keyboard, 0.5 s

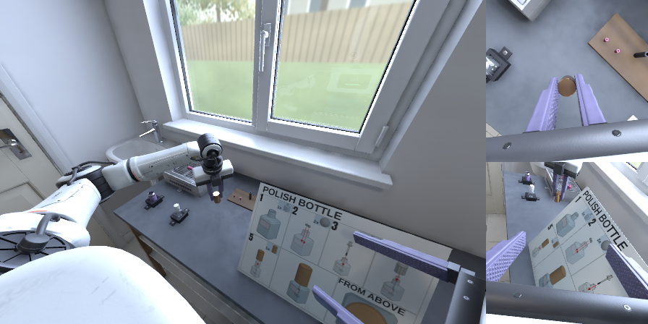R 181 315 142, -50 44 75, 78 -16 61, 128. L -107 470 472, -5 97 22, 93 -4 37, 26. Base. Camera 590, 0 55 84, 100 0 0

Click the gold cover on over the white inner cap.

L> a98 r8 s17 e2 j2 x26
